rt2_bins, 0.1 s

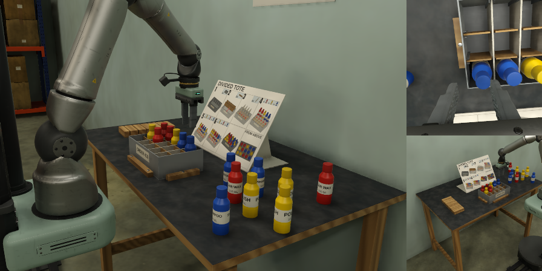R 473 166 179, 0 0 -100, 0 100 0, 42. Base. Camera -97 -867 482, 50 82 -28, 86 -52 1

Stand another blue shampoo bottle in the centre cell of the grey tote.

0 132 110 129 128 128 128 158 128 128 128
